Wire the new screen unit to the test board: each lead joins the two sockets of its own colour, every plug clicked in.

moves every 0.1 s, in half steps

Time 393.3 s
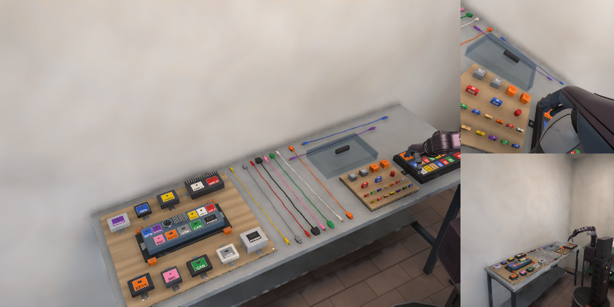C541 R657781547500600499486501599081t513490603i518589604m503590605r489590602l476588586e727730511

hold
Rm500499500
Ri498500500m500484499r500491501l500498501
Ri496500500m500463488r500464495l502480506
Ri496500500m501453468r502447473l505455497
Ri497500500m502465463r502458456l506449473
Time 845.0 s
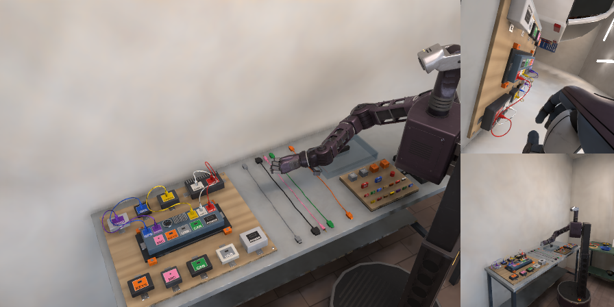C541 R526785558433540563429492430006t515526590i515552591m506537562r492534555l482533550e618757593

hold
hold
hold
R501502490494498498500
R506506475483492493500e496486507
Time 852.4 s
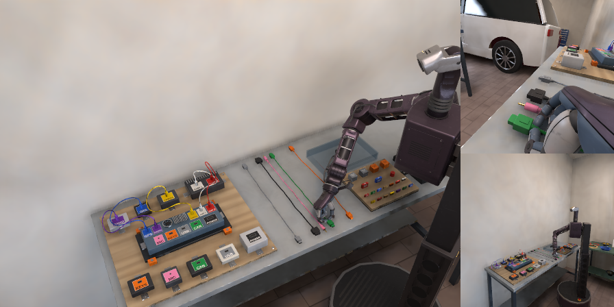C541 R575827519518583447409493459000t515530590i516545591m506537553r491535547l482535543e619755597

R500488500
R500492500
R500494500
hold
hold
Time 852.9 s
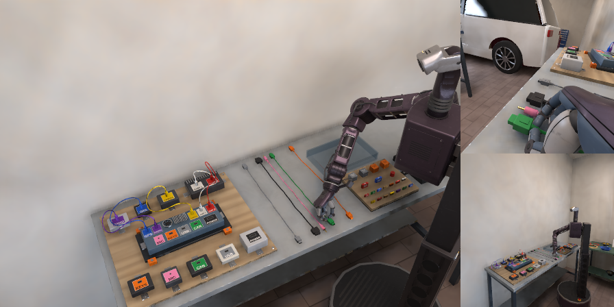C541 R575825520518583447409493459000t515530590i516545591m506538552r491535547l482535543e620754598

hold
R500476500
R500450500502500501500
R496424505508496507500
R495412509515494511500t501506498r500501500
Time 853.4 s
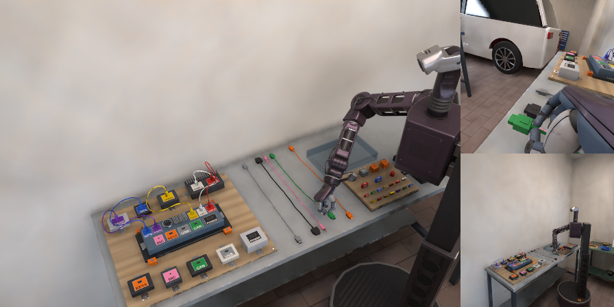C541 R575815521516585450410492457000t515530590i516545591m506538552r491535547l482535543e620750601

R491400516522492517500t501507497i502493496
R492394518525490519500t501509496i502492495
R492392518527490521500t501510495i501490494
R490392518527490521500t502511494e485394514
R490390518529490522500t502512494i501489494e485382508
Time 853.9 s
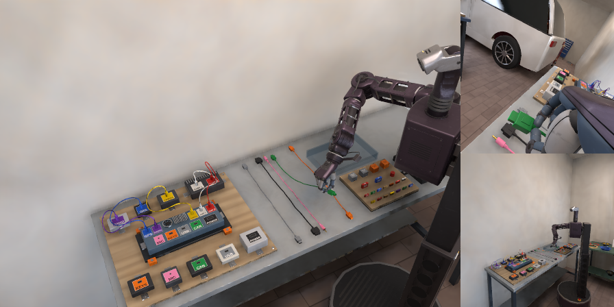C541 R572789526503596471415487448000t514531590i516544591m506538552r492536547l482535543e619731608

R490390518529490520500
R490392518527490519500i502489493
R489392520527490519500t503513493
R491392520529490522500t502512494
R491390520529490522500t502508496i501493496
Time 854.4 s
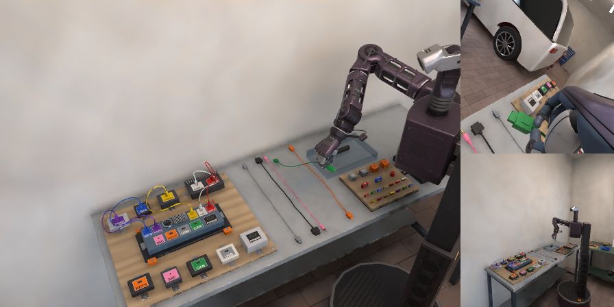C541 R569762532488599494422487438000t514531591i517543592m506538552r492536547l482535543e618701607

R490390518529490522500t502506497i501494497
R490392518527490519500e542378467
R489392520529490520500e552384464
R489392520529490522500e558396464
R491392520529490522500e561410467
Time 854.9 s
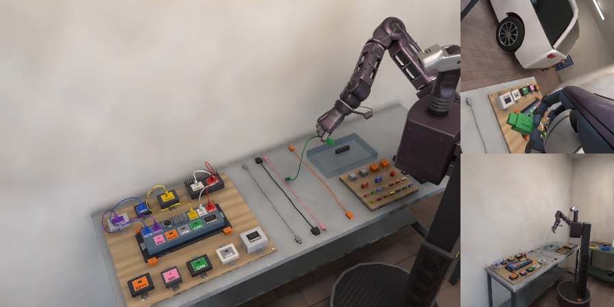C541 R567737537471595514430489430000t514530591i519543592m506538552r492536547l482535543e629673599

R491394520527490521500e560426471
R491392516524492518500
R492392512517494514500
R496390507510496507500
R499394504
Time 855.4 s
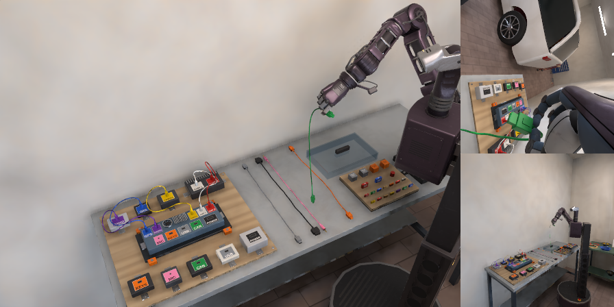C541 R565707541458586527435493424000t514530591i519543592m506538552r492536547l482535543e642659594

R500408500t501508496
R499428497i499493496
R499458497t502510495i499492495
R498484499t502511494i499491494
Rt502510495i499492495
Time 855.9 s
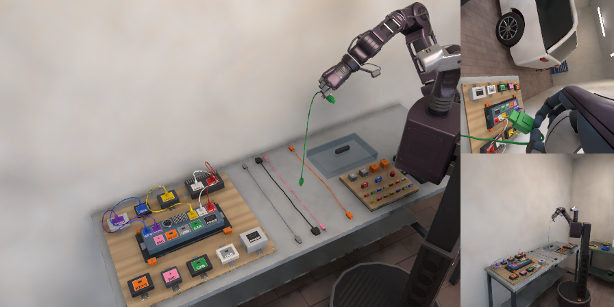C541 R565695541458587527436493424000t513531591i516543592m506538552r492536547l482535543e644658594

Rt502507497i500494497
Ri501494496
hold
hold
hold
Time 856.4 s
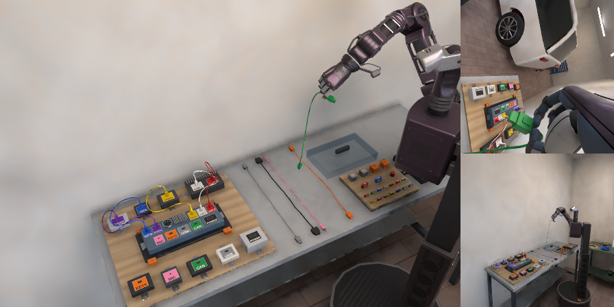C541 R564695541458587527436493424000t514530591i518543592m506538552r492536547l482535543e644659594

hold
hold
hold
hold
R498500499494500492500
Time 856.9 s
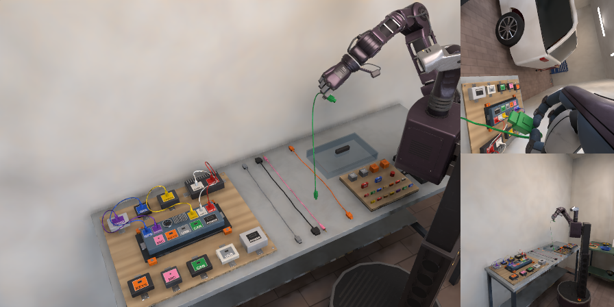C541 R564695541458587527436493424000t514530591i518543592m506538552r492536547l482535543e644659594

R498500499488498486500e487514508
R497500501483498480500
R497500501485498482500
R498500499489500488500
hold
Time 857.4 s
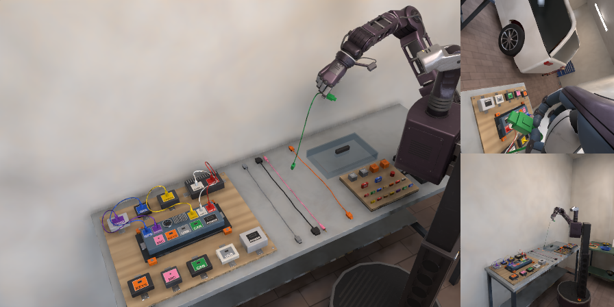C541 R564695542470594517435493424000t514530591i518543592m506538552r492536547l482535543e640662597

hold
hold
hold
hold
hold
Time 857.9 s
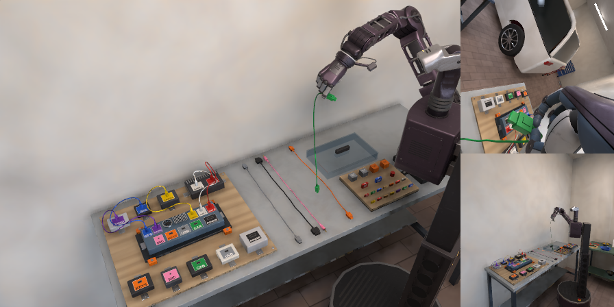C541 R564695541470594517435493424000t514530591i518543592m506538552r492536547l482535543e640663597

hold
hold
hold
hold
hold
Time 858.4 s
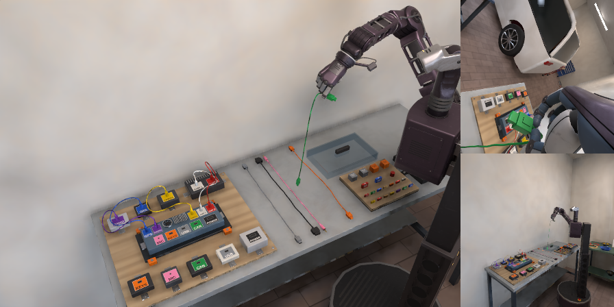C541 R564695541470594517435493424000t514530591i518543592m506538552r492536547l482535543e640663597

hold
hold
hold
hold
hold
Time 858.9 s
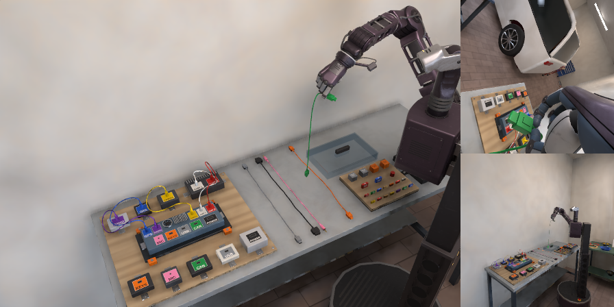C541 R564695541470594517435493424000t514530591i518543592m506538552r492536547l482535543e640663597

hold
B500502501
B500507505
B501517512
B501528520
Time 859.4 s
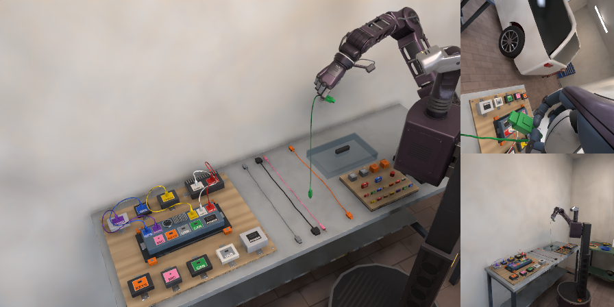C541 R561695537469594516437492423000t514530591i518543592m506538552r492536547l482535543e637663594

B501538527
B501546534
B502554539
B501561543
B501564546
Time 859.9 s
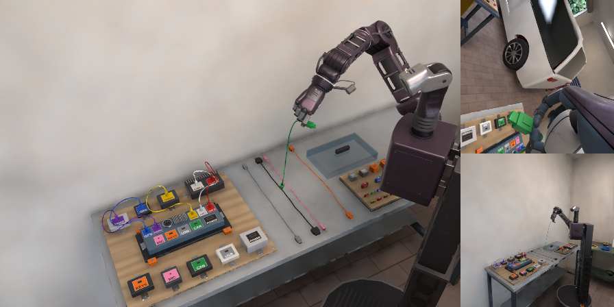C541 R539695501467594511449493415000t514530591i518543592m506538552r492536547l482535543e609663571

B500567549
B501568550
B501567549
B501564546
B500560543
